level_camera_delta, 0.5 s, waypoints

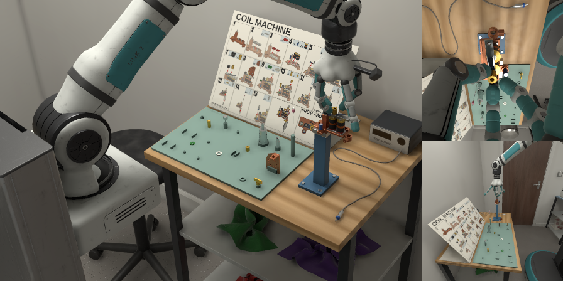R 234 910 1356, 0 100 0, -100 0 7, 18, tips 0 -17 146, 112 -37 130, 10 13 147, -10 14 147, -113 -37 129. Base. Camera 1162, -4 59 81, 100 6 0

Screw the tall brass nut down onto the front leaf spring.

R499504500500460500501t500500500i501500499m499499501r500500500l500500500 B500500500
